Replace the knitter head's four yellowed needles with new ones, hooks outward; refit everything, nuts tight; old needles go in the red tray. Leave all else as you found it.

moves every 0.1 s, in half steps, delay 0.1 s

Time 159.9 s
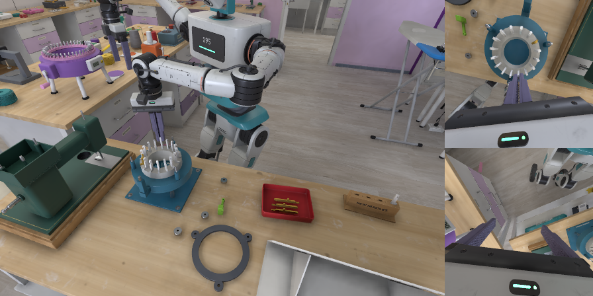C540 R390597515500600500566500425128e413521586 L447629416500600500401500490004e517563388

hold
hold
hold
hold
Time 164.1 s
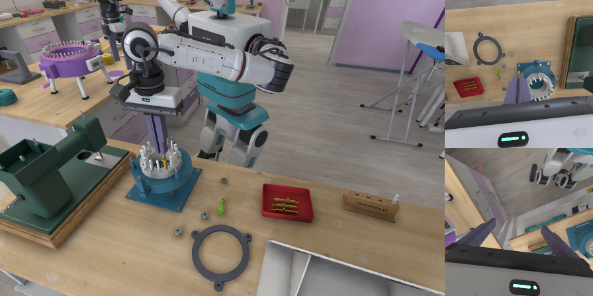C540 R390597515500600500566500425128e413522586 L469599362500600500401500511004e540553384

L616518476502450500500
L618522486502452498500
L617526494502454498500
L617528504502456500500
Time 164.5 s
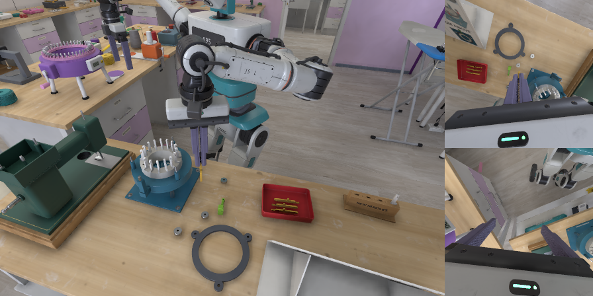C540 R390597515500600500566500425128e413522586 L495603357500600500404500473004e564559386

L619530510502458500500
L616532517502460498500
L613534522502458498500
L612536526500458500500
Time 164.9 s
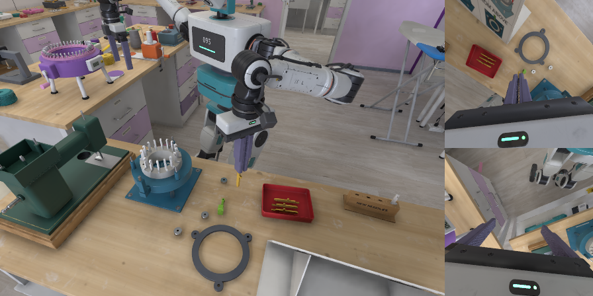C540 R390597515500600500566500425128e413522586 L521610360500600500418500443004e587564395

L610540530502458500500
Re500500502 L608542537502456500500e581524577
L605544544502454498500
L600546549500454498500
